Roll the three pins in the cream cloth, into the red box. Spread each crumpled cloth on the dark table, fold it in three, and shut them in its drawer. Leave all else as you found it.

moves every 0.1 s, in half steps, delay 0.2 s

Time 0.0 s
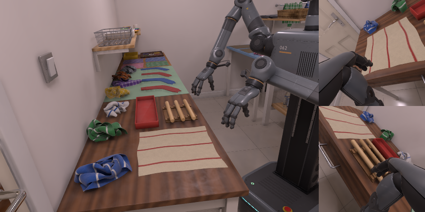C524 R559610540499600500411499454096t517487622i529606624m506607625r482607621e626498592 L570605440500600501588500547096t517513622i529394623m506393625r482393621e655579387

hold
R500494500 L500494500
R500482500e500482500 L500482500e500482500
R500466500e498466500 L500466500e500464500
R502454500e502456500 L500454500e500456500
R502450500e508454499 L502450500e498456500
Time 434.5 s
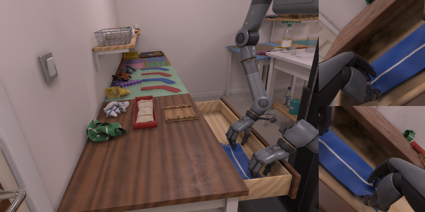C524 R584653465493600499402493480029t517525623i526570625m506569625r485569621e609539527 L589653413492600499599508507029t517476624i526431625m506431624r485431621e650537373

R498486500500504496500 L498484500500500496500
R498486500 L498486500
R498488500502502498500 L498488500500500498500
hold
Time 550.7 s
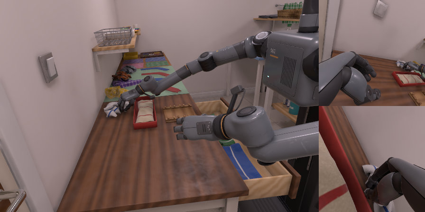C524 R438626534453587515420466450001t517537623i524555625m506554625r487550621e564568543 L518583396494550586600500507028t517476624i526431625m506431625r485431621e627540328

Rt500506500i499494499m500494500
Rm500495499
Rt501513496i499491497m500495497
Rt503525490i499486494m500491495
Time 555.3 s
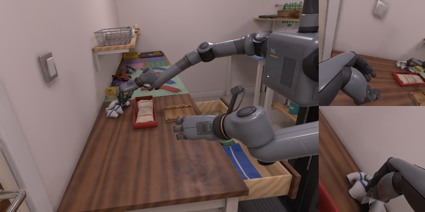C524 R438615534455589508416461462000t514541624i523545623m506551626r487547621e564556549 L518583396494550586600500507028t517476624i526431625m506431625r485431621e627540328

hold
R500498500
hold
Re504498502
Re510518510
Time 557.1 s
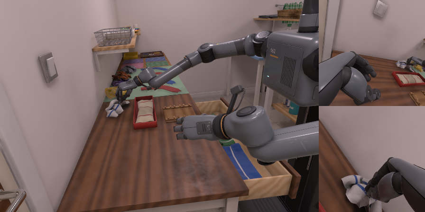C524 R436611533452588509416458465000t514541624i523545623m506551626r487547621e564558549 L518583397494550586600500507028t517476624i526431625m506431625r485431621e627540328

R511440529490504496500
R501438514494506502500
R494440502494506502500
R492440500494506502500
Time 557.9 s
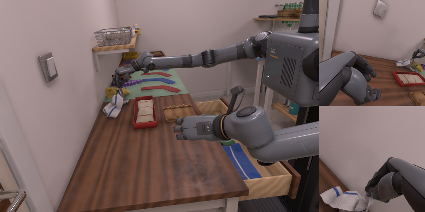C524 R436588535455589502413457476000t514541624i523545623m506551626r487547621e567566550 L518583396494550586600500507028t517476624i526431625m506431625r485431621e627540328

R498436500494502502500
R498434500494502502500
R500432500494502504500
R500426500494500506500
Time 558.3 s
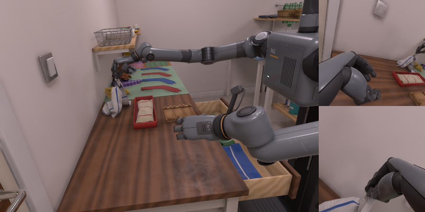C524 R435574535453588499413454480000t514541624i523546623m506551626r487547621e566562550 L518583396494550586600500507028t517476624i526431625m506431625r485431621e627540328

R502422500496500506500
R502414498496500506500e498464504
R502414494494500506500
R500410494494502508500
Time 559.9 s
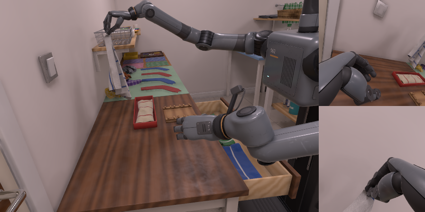C524 R437516527439578489423438487000t514541624i523545623m506551626r487547621e561540546 L518583397494550586600500507028t517476624i526431625m506431625r485431621e627540328

R513480423498498504500
R514482417500498504500
R514484409500496504500
R516488407 L500500500
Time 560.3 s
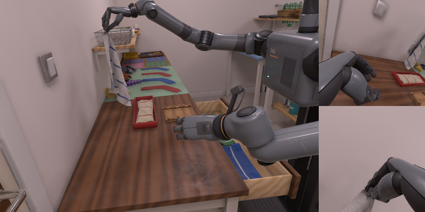C524 R439511510436576488425435487000t514541624i523545623m506551626r487547621e560540544 L518583396494550586600500507028t517476624i526431625m506431625r485431621e627540328

R518490405500498502500
R518490409500498502500
R518492413500496502500
R520494419
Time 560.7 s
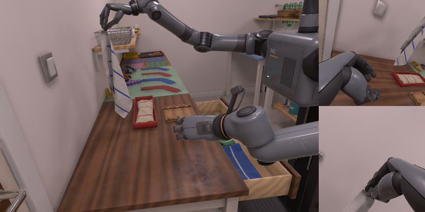C524 R443509490435575487427434485000t514541624i523545623m506551626r487547621e557541537 L518583396494550586600500507028t517476624i526431625m506431625r485431621e627540328

R519496425
R521498429e493498474
R527500435e495498480
R533500437500502500500e495500480
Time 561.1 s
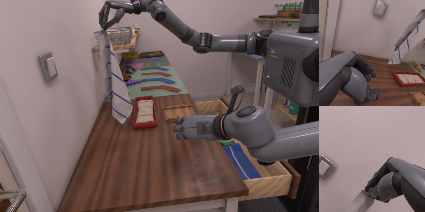C524 R447507473435575486427433484000t514541624i523545623m506551626r487547621e554541530 L518583396494550586600500507028t517476624i526431625m506431625r485431621e627540328

R539502438500502498500e495502480
R545504440500502496500e495500478
R549506444500504494500e497502484
R550504450500504494500
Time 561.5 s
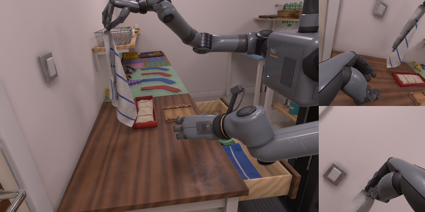C524 R454508459435575487426434485000t514541624i523545623m506551626r487547621e553541525 L518583397494550586600500507028t517476624i526431625m506431625r485431621e627540328

R552502458500504496500
R552506464500502496500
R549506474502504494500
R547506480502504494500
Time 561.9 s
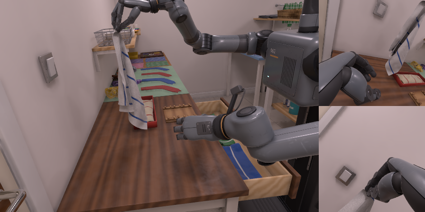C524 R465509449438577488424437487000t514541624i523545623m506551626r487547621e552541522 L518583396494550586600500507028t517476624i526431625m506431625r485431621e627540328

R547506482500504496500
R549508486500504496500
R548510490500506494500
R548510492500506494500e500498500
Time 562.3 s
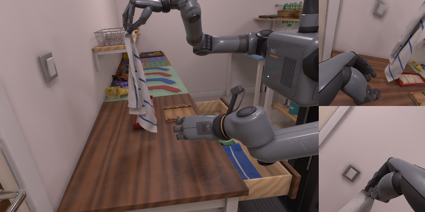C524 R476511444440579491421439489000t514541624i523545623m506551626r487547621e552542520 L518583396494550586600500507028t517476624i526431625m506431625r485431621e627540328

R548510492502506494500t506530486
R548510496502506496500
R548510498500506496500
R536508502500504496500
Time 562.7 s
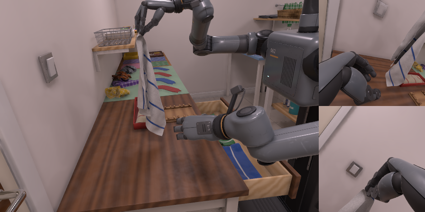C524 R486513443443582494419442492000t514541624i523545623m506551626r487547621e552542520 L518583397494550586600500507028t517476624i526431625m506431625r485431621e627540328

R518504501
hold
hold
hold
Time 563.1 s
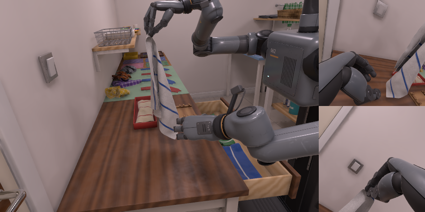C524 R493515443444583495418443494000t514541624i523545623m506551626r487547621e552543520 L518583396494550586600500507028t517476624i526431625m506431625r485431621e627540328

hold
hold
hold
hold
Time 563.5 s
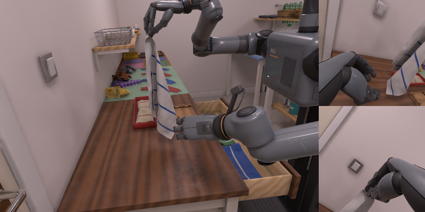C524 R493515443444583495418444494000t514541624i523545623m506551626r487547621e552543520 L518583396494550586600500507028t517476624i526431625m506431625r485431621e627540328

hold
hold
hold
hold
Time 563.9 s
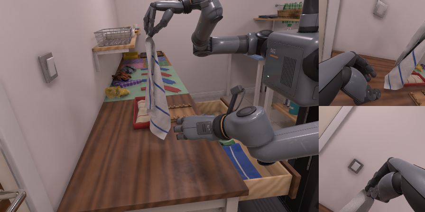C524 R493515443444583495418444494000t514541624i523545623m506551626r487547621e552543520 L518583396494550586600500507028t517476624i526431625m506431625r485431621e627540328

hold
hold
hold
hold
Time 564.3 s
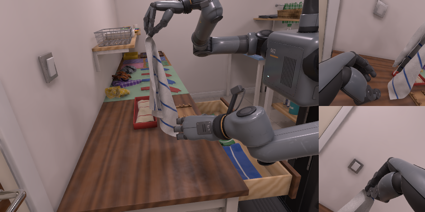C524 R493515443444583495418444494000t514541624i523545623m506551626r487547621e552543520 L518583396494550586600500507028t517476624i526431625m506431625r485431621e627540328

hold
hold
hold
hold
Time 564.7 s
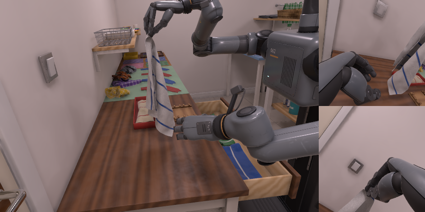C524 R493515443444583495418444494000t514541624i523545623m506551626r487547621e552543520 L518583396494550586600500507028t517476624i526431625m506431625r485431621e627540328

hold
hold
hold
hold
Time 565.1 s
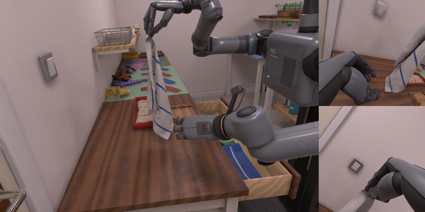C524 R493515443444583495418444494000t514541624i523545623m506551626r487547621e552543520 L518583396494550586600500507028t517476624i526431625m506431625r485431621e627540328

hold
hold
hold
hold
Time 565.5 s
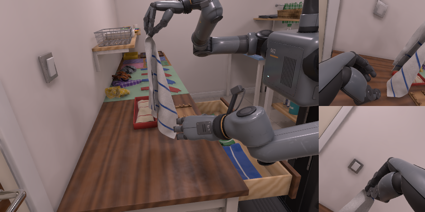C524 R493515443444583495418444494000t514541624i523545623m506551626r487547621e552543520 L518583396494550586600500507028t517476624i526431625m506431625r485431621e627540328

hold
hold
hold
hold
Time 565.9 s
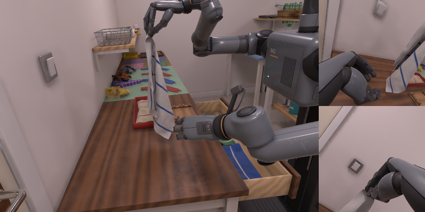C524 R493515443444583495418444494000t514541624i523545623m506551626r487547621e552543520 L518583396494550586600500507028t517476624i526431625m506431625r485431621e627540328

hold
hold
hold
hold
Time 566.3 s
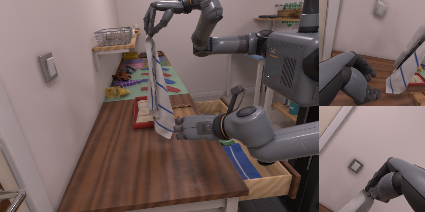C524 R493515443444583495418444494000t514541624i523545623m506551626r487547621e552543520 L518583396494550586600500507028t517476624i526431625m506431625r485431621e627540328

hold
hold
hold
hold
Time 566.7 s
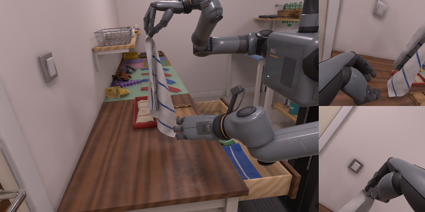C524 R493515443444583495418444494000t514541624i523545623m506551626r487547621e552543520 L518583396494550586600500507028t517476624i526431625m506431625r485431621e627540328

hold
hold
hold
hold
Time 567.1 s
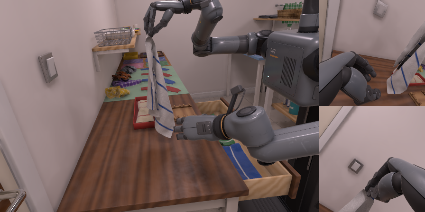C524 R493515443444583495418444494000t514541624i523545623m506551626r487547621e552543520 L518583396494550586600500507028t517476624i526431625m506431625r485431621e627540328

hold
hold
hold
hold
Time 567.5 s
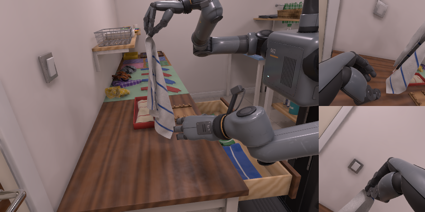C524 R493515443444583495418444494000t514541624i523545623m506551626r487547621e552543520 L518583396494550586600500507028t517476624i526431625m506431625r485431621e627540328

hold
hold
hold
hold
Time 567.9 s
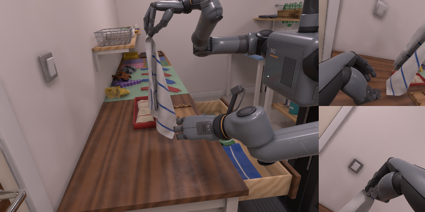C524 R493515443444583495418444494000t514541624i523545623m506551626r487547621e552543520 L518583396494550586600500507028t517476624i526431625m506431625r485431621e627540328

hold
hold
hold
hold
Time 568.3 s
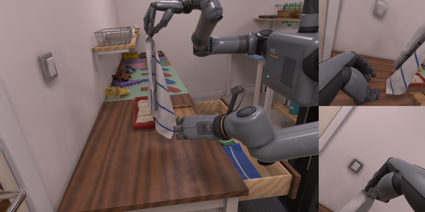C524 R493515443444583495418444494000t514541624i523545623m506551626r487547621e552543520 L518583396494550586600500507028t517476624i526431625m506431625r485431621e627540328

hold
hold
hold
hold
hold
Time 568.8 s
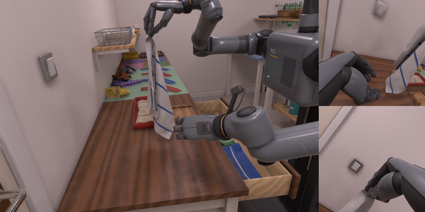C524 R493515443444583495418444494000t514541624i523545623m506551626r487547621e552543520 L518583396494550586600500507028t517476624i526431625m506431625r485431621e627540328

hold
hold
hold
hold
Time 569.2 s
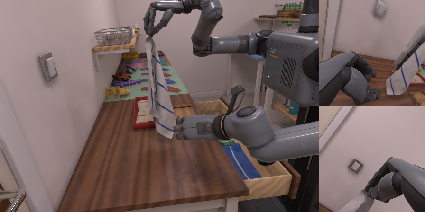C524 R493515443444583495418444494000t514541624i523545623m506551626r487547621e552543520 L518583396494550586600500507028t517476624i526431625m506431625r485431621e627540328

hold
hold
hold
hold
hold
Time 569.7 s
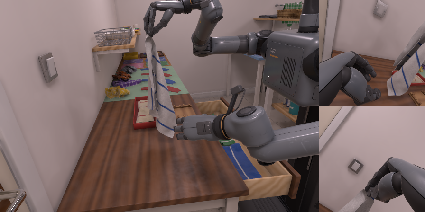C524 R493515443444583495418444494000t514541624i523545623m506551626r487547621e552543520 L518583396494550586600500507028t517476624i526431625m506431625r485431621e627540328

hold
hold
hold
hold
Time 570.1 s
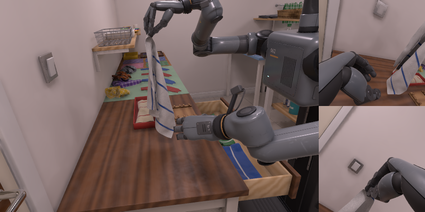C524 R493515443444583495418444494000t514541624i523545623m506551626r487547621e552543520 L518583396494550586600500507028t517476624i526431625m506431625r485431621e627540328

hold
L486500501506500500500
L470502505514498501500
L460504508518498501500
L458504510518500501500
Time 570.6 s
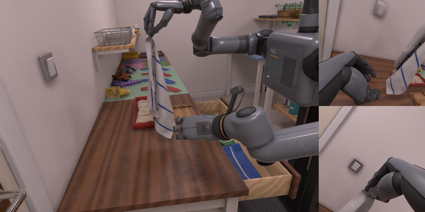C524 R493515443444583495418444494000t514541624i523545623m506551626r487547621e552543520 L517583397494549587600500507028t517476624i526431625m506431625r485431621e626541328

L457502514518500501500
L455502518518500501500
L455504520520498501500
L457504522520498501500
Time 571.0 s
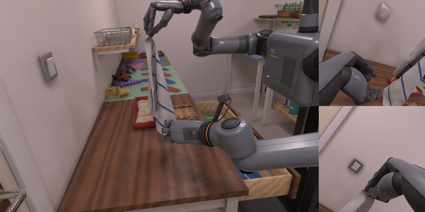C524 R493515443444583495418444494000t514541624i523545623m506551626r487547621e552543520 L509583399494538592600500507028t517476624i526431625m506431625r485431621e619553329

L461504524518498501500
L463502528516500503500
L465502532514500503500
L468502535512498501500
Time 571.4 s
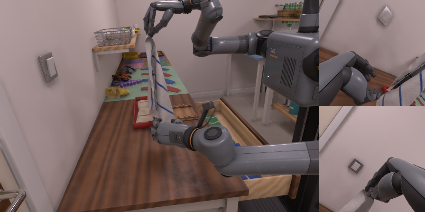C524 R493515443444583495418444494000t514541624i523545623m506551626r487547621e552543520 L499584404493522597600499507028t517476624i526431625m506431625r485431621e611564333

L470504535512498501500
L472502537510500500500
L476502541510500500500
L478500543508498500500
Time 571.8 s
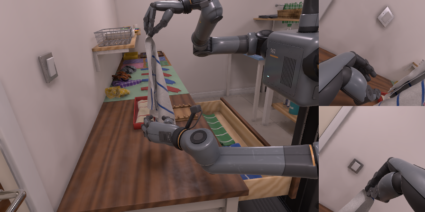C524 R493515443444583495418444494000t514541624i523545623m506551626r487547621e552543520 L492584411493513599600500507028t517476624i526431625m506431625r485431621e603572338

L482502541506498500500
L484500541506500500500
L488502538506500500500
L491502532
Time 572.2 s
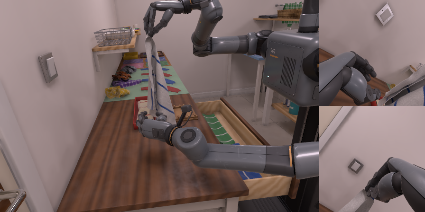C524 R493515443444583495418444494000t514541624i523545623m506551626r487547621e552543520 L487584420493506600600499507028t517476624i526431625m506431625r485431621e598577343

L495500520
hold
hold
hold
